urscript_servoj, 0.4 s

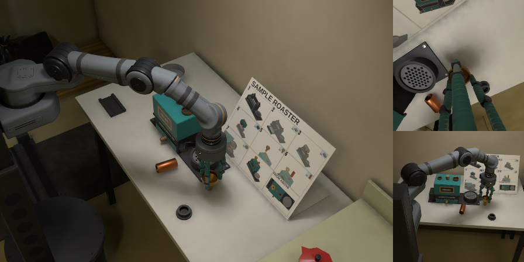R joints 23 32 77 44 -19 69 -86, 500 -470 58, 0 0 -100, 21 -98 0, 57. Torso joints 775. Base. Camera -123 -1347 1368, 38 59 -71, 84 -54 0
servoj([0.3956, 0.5541, 1.3397, 0.7763, -0.3262, 1.2073, -1.5011])
rq_move(142)
set_torso([0.775])
set_base([0.000, 0.000, 0.0000])

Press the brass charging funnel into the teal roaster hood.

rq_move(162)
